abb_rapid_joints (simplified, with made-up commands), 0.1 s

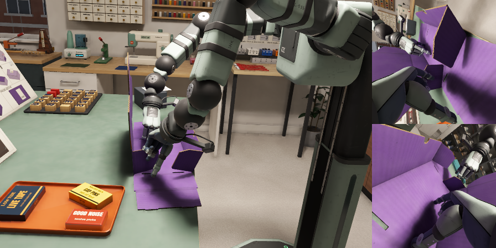R joints 89 9 49 67 10 -24 -111, 535 30 12, 15 4 -99, -10 99 3, 58, tips 13 -11 102, 13 83 106, 5 37 62, -8 34 56. L joints 113 12 -19 99 -49 9 -101, 520 242 52, 44 14 -89, -22 97 4, 57, tips 13 10 103, 14 -83 105, 5 -37 63, -8 -34 56. Torso joints 799. Base. Camera 472 964 442, -5 -93 -36, -100 3 5
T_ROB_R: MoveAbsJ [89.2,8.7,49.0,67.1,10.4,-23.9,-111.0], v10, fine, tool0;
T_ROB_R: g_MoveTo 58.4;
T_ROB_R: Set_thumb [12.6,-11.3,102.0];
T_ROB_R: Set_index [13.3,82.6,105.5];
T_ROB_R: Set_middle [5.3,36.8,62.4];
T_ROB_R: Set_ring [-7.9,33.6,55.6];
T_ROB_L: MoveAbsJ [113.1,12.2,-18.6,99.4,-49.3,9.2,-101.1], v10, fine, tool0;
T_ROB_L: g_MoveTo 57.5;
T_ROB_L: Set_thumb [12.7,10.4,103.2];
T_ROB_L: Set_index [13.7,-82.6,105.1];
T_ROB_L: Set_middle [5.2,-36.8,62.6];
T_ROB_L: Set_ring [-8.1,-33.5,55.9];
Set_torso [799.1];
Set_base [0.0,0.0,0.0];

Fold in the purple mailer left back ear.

T_ROB_R: MoveAbsJ [87.8,8.4,48.6,65.9,10.1,-24.2,-111.3], v80, fine, tool0;
T_ROB_R: g_MoveTo 43.4;
T_ROB_R: Set_thumb [15.9,-6.7,102.6];
T_ROB_R: Set_index [14.5,74.7,107.1];
T_ROB_R: Set_middle [4.8,36.7,62.6];
T_ROB_R: Set_ring [-7.9,33.6,55.5];
T_ROB_L: MoveAbsJ [111.8,10.2,-16.0,98.5,-48.1,13.1,-101.3], v200, fine, tool0;
T_ROB_L: g_MoveTo 57.2;
T_ROB_L: Set_thumb [13.0,9.6,103.7];
T_ROB_L: Set_index [13.6,-81.2,105.7];
T_ROB_L: Set_middle [5.2,-36.7,62.8];
T_ROB_L: Set_ring [-8.0,-33.4,55.9];
Set_base [0.1,-0.1,0.0];
